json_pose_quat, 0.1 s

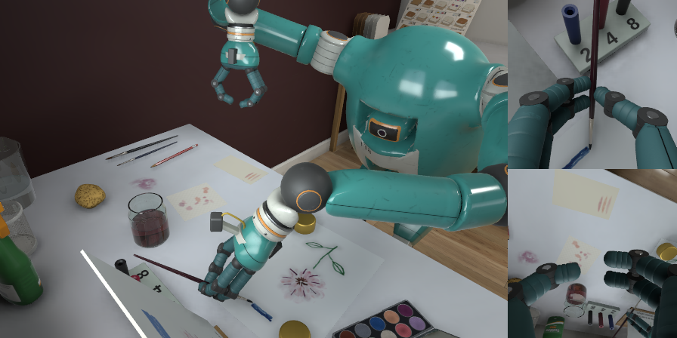R 464 -223 210, 12 5 -99, -42 91 0, 22, tips 0 -20 130, 12 19 130, -12 19 131. L 754 52 62, 48 -37 -80, -61 -79 0, 1, tips 0 10 145, 12 -9 147, -12 -9 146. Base. Camera 966 380 536, -57 -62 -54, -74 67 1
{"right": {"position": [0.464, -0.223, 0.210], "rotation": [0.065, -0.212, 0.975, 0.012], "gripper": 0.022, "thumb": [0.000, -0.020, 0.130], "index": [0.012, 0.019, 0.130], "middle": [-0.012, 0.019, 0.131]}, "left": {"position": [0.754, 0.052, 0.062], "rotation": [0.102, 0.897, -0.307, 0.302], "gripper": 0.001, "thumb": [0.000, 0.010, 0.145], "index": [0.012, -0.009, 0.147], "middle": [-0.012, -0.009, 0.146]}, "base": [0.000, 0.000, 0.000]}

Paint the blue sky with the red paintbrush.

{"right": {"position": [0.464, -0.223, 0.211]}, "left": {"position": [0.735, 0.078, 0.082], "rotation": [0.103, 0.896, -0.306, 0.304], "gripper": 0.000, "thumb": [0.000, -0.004, 0.139], "index": [0.012, 0.003, 0.141], "middle": [-0.012, 0.003, 0.141]}}
